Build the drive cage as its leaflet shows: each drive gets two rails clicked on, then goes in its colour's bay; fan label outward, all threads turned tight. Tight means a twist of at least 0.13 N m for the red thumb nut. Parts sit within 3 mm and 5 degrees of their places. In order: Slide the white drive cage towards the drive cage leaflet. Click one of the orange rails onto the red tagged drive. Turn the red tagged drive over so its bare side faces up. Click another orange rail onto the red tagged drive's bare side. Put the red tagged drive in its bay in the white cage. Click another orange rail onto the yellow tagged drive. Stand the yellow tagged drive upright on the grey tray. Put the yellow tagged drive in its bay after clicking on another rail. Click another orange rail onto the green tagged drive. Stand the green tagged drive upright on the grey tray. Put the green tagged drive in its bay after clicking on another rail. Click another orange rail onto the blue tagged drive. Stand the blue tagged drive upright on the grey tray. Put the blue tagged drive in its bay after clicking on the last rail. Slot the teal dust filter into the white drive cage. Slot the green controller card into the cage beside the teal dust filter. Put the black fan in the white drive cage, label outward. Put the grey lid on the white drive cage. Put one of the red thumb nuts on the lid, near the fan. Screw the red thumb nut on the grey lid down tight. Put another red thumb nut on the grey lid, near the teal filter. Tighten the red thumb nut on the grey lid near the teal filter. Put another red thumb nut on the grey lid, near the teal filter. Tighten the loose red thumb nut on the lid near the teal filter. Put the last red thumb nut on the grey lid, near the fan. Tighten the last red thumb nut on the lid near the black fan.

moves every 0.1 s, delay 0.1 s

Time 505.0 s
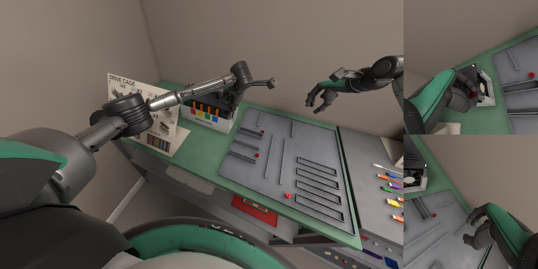C549 R611579356500600500503500600028t515525624i524568625m507568625r490540566l479539560e609561254 L539592373500600501487501401013t515468624i524443626m507439625r490460566l478461559e454554319 E517549

Lt500501500i500503500m500501500
Lt501491497i499504498m499507498r500500499
Lt502480494i497509496m499511496r500500497l501500497
L500500499500501500500t502481494
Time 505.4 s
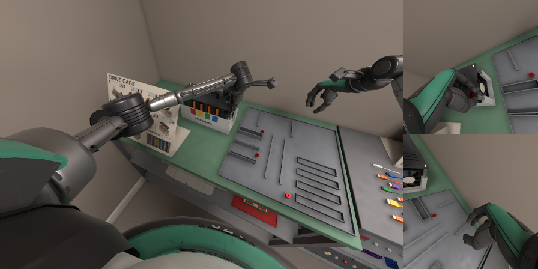C549 R611579356500600500503500600028t515525624i524568625m507568625r490540566l479539560e609561254 L539592373500600501487501401010t515467624i524445625m506439625r490460565l478461559e454554319 E517549

L500499499500509500500t502480493i498509496m499510495r500500497
L499499499500519500500i498510496m500511495r500500497l501499497
L499499500500525500500t501480493m500512495
L499499500500526500500t501477491i498510496m500514494r500500497
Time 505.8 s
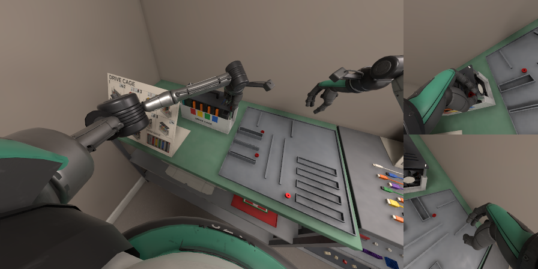C549 R611579356500600500503500600028t515525624i524568625m507568625r490540566l479539560e609561254 L539592373499600501469500405007t516465624i523447625m506440625r490460561l479460555e451554319 E517549

L499499500500526500500t501474489i498511495m499515493r500499497l500500498
L499499500499526500500t500473488i497512495m499516493l500500498
L499499500499517499500t498474488r500499497
L500499500500507499500t496475488l500499499
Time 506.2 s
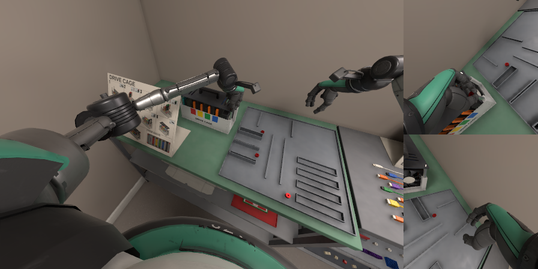C549 R611579356500600500503500600028t515525624i524568625m507568625r490540566l479539560e609561254 L539592373499600500436500423004t520463623i523447625m506441625r490459558l479460553e445554319 E517549

Lt495475488i497513494r500499498l500499499
hold
Lt496476488i499507496m499516491r499499499l500499499
hold
L499500500500500500500t496476489i500505498m499517491r499498499
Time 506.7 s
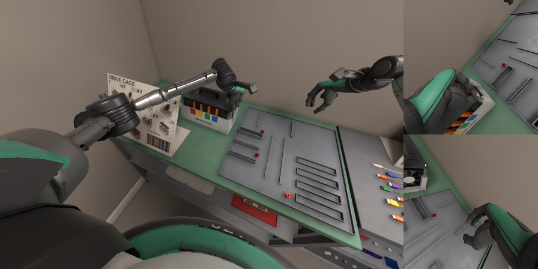C549 R611579356500600500503500600028t515525624i524568625m507568625r490540566l479539560e609561254 L539592373500600500433500426001t518462623i521452623m507440625r490458556l478459551e444554320 E517549

hold
Lt495476489i500503499r500499500
hold
hold
Lt494476488i499501499
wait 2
L500500500
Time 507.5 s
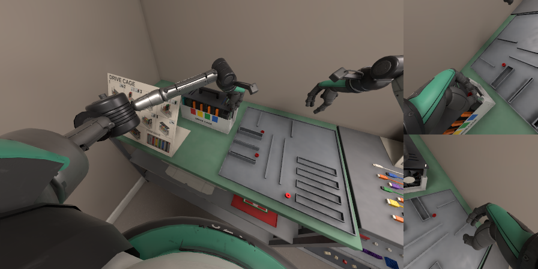C549 R611579356500600500503500600028t515525624i524568625m507568625r490540566l479539560e609561254 L539592372500600501433500426002t518462623i522452623m509440625r490457556l478458551e444554319 E517549

L499499501t496487495i500501500m498511496
L497499503t501500500i501499501m499501500
L496499504t502503500i501497500m499499500
L497499504500499500500t502503500i500497500m500499499
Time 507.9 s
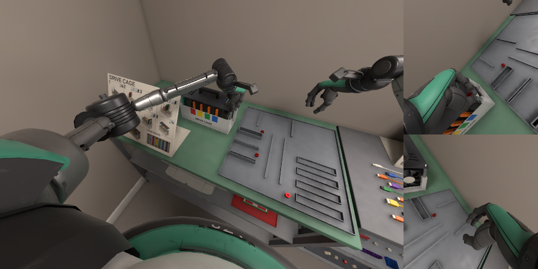C548 R611579356500600500503500600028t515525624i524568625m507568625r490540566l479539560e609561254 L539592372500600500433500426002t516462623i522452623m509439626r490457556l478458551e444554320 E517549

Lt500502500i500497500m500499499
L498499501i500497500m500498499
Lt498508501i501486502m499493500r500501502l500501501
Lt497510501i502482502r500500504l501502505
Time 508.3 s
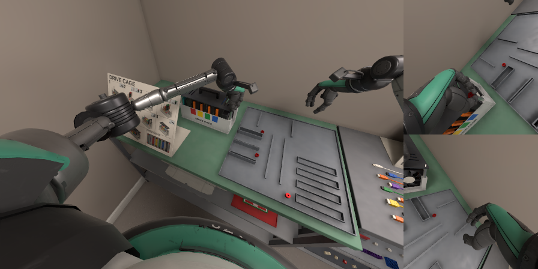C549 R611579356500600500503500600028t515525624i524568625m507568625r490540566l479539560e609561254 L539592372500600500433500425008t518466623i523449623m509437625r490457556l478458551e444554319 E517549

L499499502500492500500t498507501i501482502m498497500r500502506
L500499501500477500500i500493501r500501503l500501503
L500499500500466500500t500499500i500500501m499502500r500503504l500500502
L501500499500461500500t500499500i500503500r500502504l500500502
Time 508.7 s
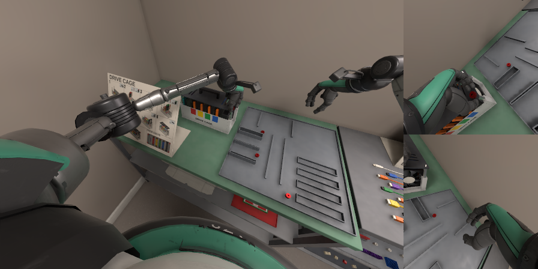C549 R611579356500600500503500600028t515525624i524568625m507568625r490540566l479539560e609561254 L538592373500600500446500416029t515474624i524430625m507431625r490459561l479460555e446554319 E517549

L501501499501468500500
L501501500501483501500r500500502l500500502
L500500500500495501500r500499501
Lr500499501
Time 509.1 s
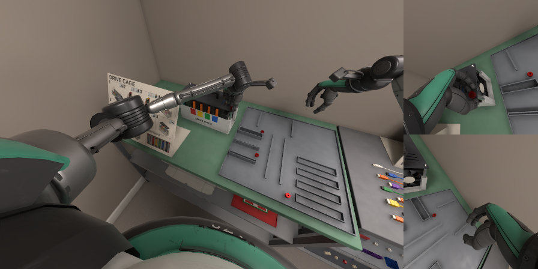C549 R611579356500600500503500600028t515525624i524568625m507568625r490540566l479539560e609561254 L538592373500600501487501401026t515473624i524433625m507433625r490461565l478460558e454555319 E517549

Ll501500501
hold
hold
L499500500t500495500i500504500m500505500
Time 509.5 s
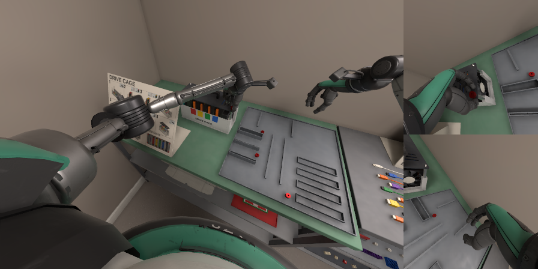C549 R611579356500600500503500600028t515525624i524568625m507568625r490540566l479539560e609561254 L538592373500600500487500401026t515473624i524433625m507433625r490460566l478460559e455555319 E517549

hold
Lm500505500
L499500500t499496500i500504500m500505500
Lt499496500i500504500m500505500
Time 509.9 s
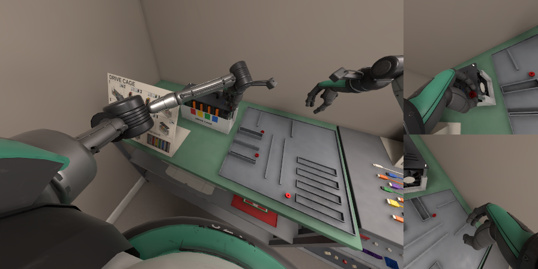C549 R611579356500600500503500600028t515525624i524568625m507568625r490540566l479539560e609561254 L538592373499600500487500401017t516469624i524437625m507438625r490460566l479460559e454555319 E517549

Li500504500m500505500
Lt500501500i500504500m500500499
Li500504500
L500500500t500493498i499502499m499505498
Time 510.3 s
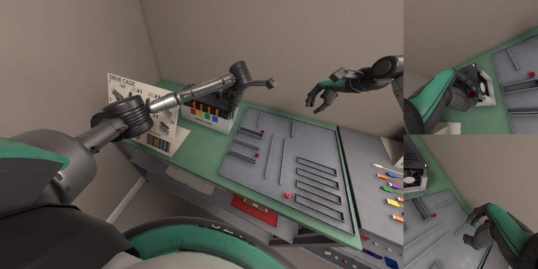C549 R611579356500600500503500600028t515525624i524568625m507568625r490540566l479539560e609561254 L538592373499600501487500401013t515468625i524441625m507440626r490460566l479460559e454555319 E517549

Lt501482494i498506497m499511496r500500497l500500498
Lt502476491i498509496m499513495
Lt502477492r500500497l501500497
Lr500500497
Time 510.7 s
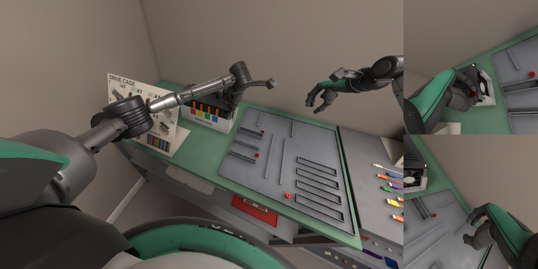C549 R611579356500600500503500600028t515525624i524568625m507568625r490540566l479539560e609561254 L538592373499600500487500401009t515466624i524442625m506442625r490460564l479460557e454555319 E517549

L500499500500502499500r500500497l501499498
L500499500500510499500r500500497l500500498
L500499500500518500500e486497502
L500499500500522500500t501479492r500499497l500500498
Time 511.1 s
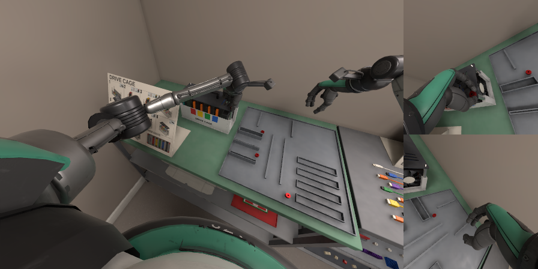C549 R611579356500600500503500600028t515525624i524568625m507568625r490540566l479539560e609561254 L538592373500600500477500403009t516465624i524442625m506442625r490460561l479460555e452555319 E517549

L500499500500523500500
L501499500499523500500
L501499499499522500500t497477491i498510497r500499498l500499498
L501499499500514499500t496475489i498511495m500511494
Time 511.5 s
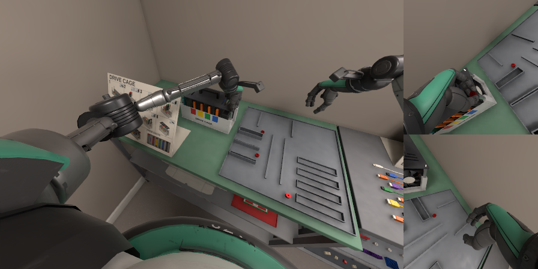C549 R611579356500600500503500600028t515525624i524568625m507568625r490540566l479539560e609561254 L538592373499600500446499416008t520465624i524442625m506444625r490459558l479460553e447554319 E517549

Lt495472488i497513495m500512494
Lt495470486i497514494m499513493r499499499l500499499
hold
Lr500499499
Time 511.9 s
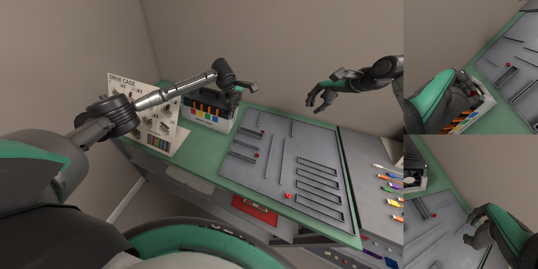C549 R611579356500600500503500600028t515525624i524568625m507568625r490540566l479539560e609561254 L538592373500600500439500421008t519465624i524441625m505444624r490458556l478458551e445554319 E517549

hold
Lt496472487
hold
L501499500500501500500
L501499500500507500500
L501499500500514500500t495472487
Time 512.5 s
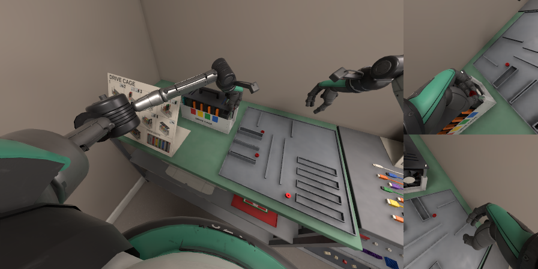C549 R611579356500600500503500600028t515525624i524568625m507568625r490540566l479539560e609561254 L538592373500600500438500421007t517464624i524442625m504444624r490457556l478458551e445555319 E517549

L501499500500518500500
L501499500500517500500
L502498500500511500500
Lt493473487m502513493
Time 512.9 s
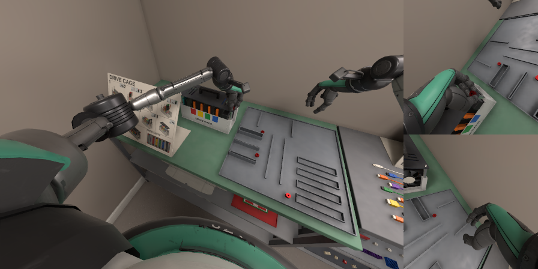C549 R611579356500600500503500600028t515525624i524568625m507568625r490540566l479539560e609561254 L538592373500600500422500438006t518464624i524442625m503444624r490457556l478458551e444554319 E517549

hold
L501499500
hold
Lt492471486i497512495m499513493
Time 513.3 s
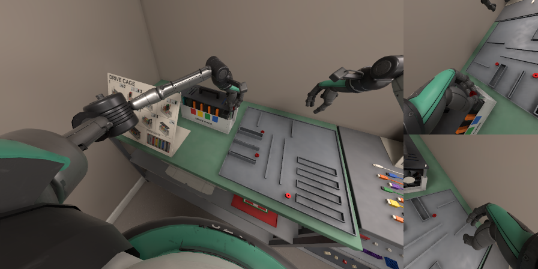C549 R611579356500600500503500600028t515525624i524568625m507568625r490540566l479539560e609561254 L538592373500600500420500441007t518465624i524443624m506443625r490457556l478458551e444554319 E517549

hold
hold
L501499500500508500500t491472487m500514493
L501499500500516500500
L501499500500518500500
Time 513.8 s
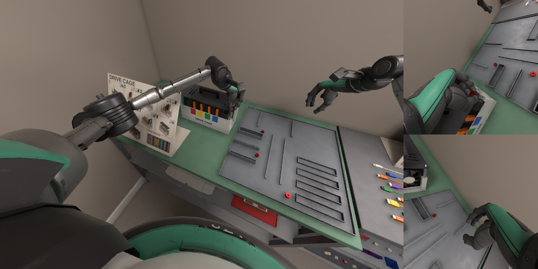C549 R611579356500600500503500600028t515525624i524568625m507568625r490540566l479539560e609561254 L538592373500600500415500447007t517465624i523443624m505443625r490457556l478458551e444554319 E517549

L501499499500517500500
L501499499500511500500e502496502
hold
Lt490471486i498511496
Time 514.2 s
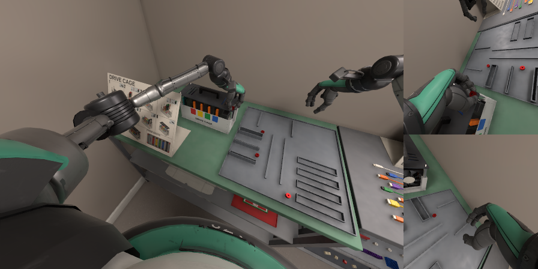C549 R611579356500600500503500600028t515525624i524568625m507568625r490540566l479539560e609561254 L538592373500600500407500464008t517465624i523443624m506443625r490457556l478458551e445553320 E517549

hold
hold
L501499499500501500500t496479492i498509497m500510495
Lt497492498i499503499m500504499
Lt500501500i500499500m500499500
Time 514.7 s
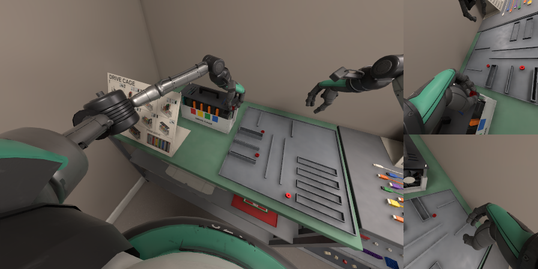C549 R611578356500600500503500600028t515525624i524568625m507568625r490540566l479539560e609561254 L538592373500600501406500465008t518465624i524442625m506443625r490457556l478458551e444553320 E517549

Lt499501500i500499500
Lt499501500i500498500m500498500
Lt499501500i500497500m500497500
Lt498505499i500494500m500493499r500501502l500501501
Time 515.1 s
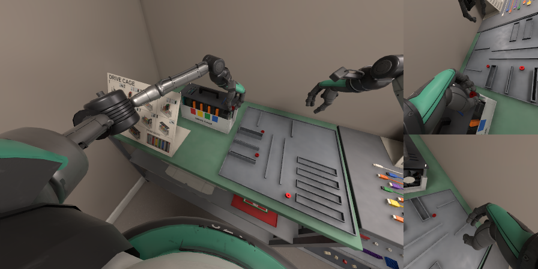C549 R611579356500600500503500600028t515525624i524568625m507568625r490540566l479539560e609561254 L538591373500600501406500465013t518468625i523441625m506441626r490457556l478458551e444553320 E517549

Lt497507499i500493500m500491499r500503503
Lt497505499m501493500r500502506l501502505
Lt498502500m501497500r500501504l501501503
Lm500500501r500500503l501501506
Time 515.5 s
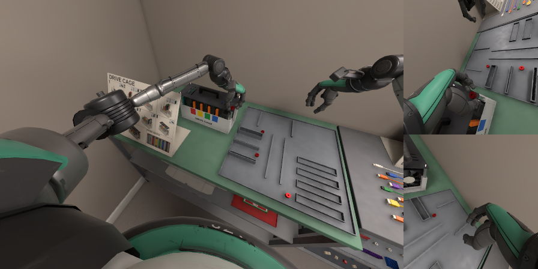C549 R611579356500600500503500600028t515525624i524568625m507568625r490540566l479539560e609561254 L538591373500600500406500465027t515474624i524434625m506432625r490460560l478460554e445553320 E517549

Lr500500502
Lr500500502l500501504
Lr500500502l500500502
L499500500r500500502
Lr500500502l500500501
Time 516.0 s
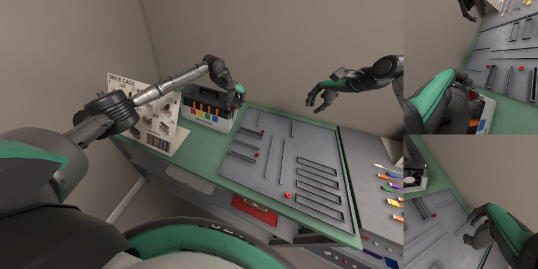C549 R611579356500600500503500600028t515525624i524568625m507568625r490540566l479539560e609561254 L538592373500600500406500465027t515474624i524433625m506432626r490460563l479461559e445553320 E517549

Lr500500502
hold
hold
L499490500
L500482498500499500500i500499500
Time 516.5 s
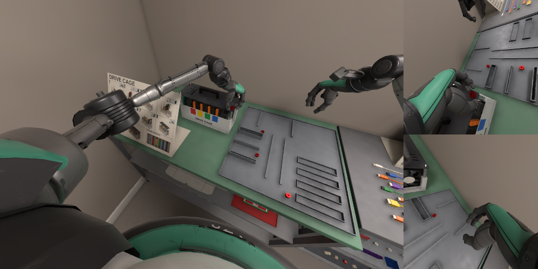C549 R611579356500600500503500600028t515525624i524568625m507568625r490540566l479539560e609561254 L538592373500600500406500465026t515474624i524433625m506433626r490460566l478461560e444553320 E517549

L506487488500496500500t500496499i500501500m500503499r500500499l501500499
L512499477499493500500t500499500i500500501m500501499r499500500l501500500
L516513466499491500500t500497500i500501500m500502499l500500499
L519525459500489500500t501494499i500503499m500503499r500499498l500500498
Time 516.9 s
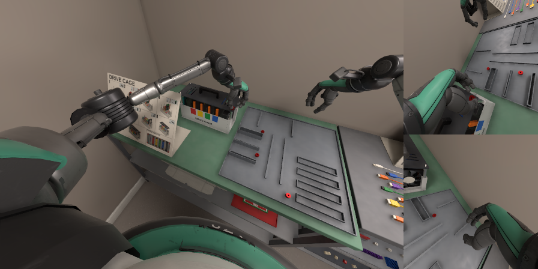C549 R611579356500600500503500600028t515525624i524568625m507568625r490540566l479539560e609561254 L540587368500600500408500460023t515472624i524433625m506434625r490460565l479461559e444552320 E517549

L521530456500489500500t500501501i501500500m500499501r500500501l500500501
L522530455500489500500i500499501r500500501l500500501
L521530456500488500500i500498501
L521530456500488500500t500502500
